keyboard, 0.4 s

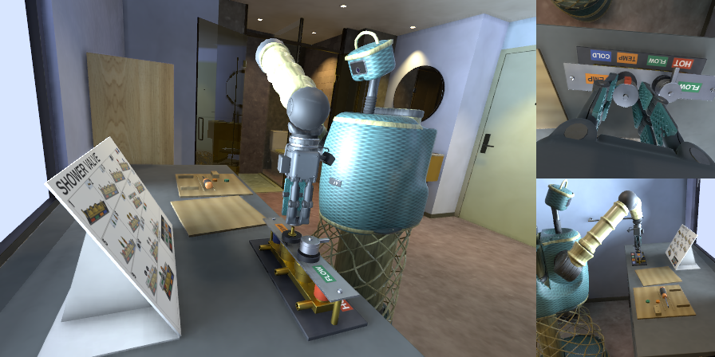R 83 223 572, 0 100 1, 15 1 -99, 36. Base. Camera 364, 2 25 97, 100 -9 0

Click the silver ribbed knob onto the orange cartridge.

> f10 q1 x10
